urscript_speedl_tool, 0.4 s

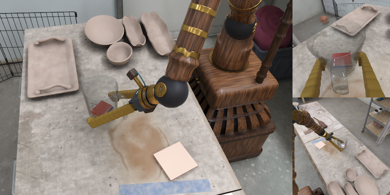R -127 764 650, -68 66 33, 44 0 90, 115. Camera 837, 2 73 68, 100 -3 0

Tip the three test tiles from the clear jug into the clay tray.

speedl(in_tool([0.088, 0.000, -0.076, 0.00, 0.00, 0.00]), a=5)
rq_move(62)
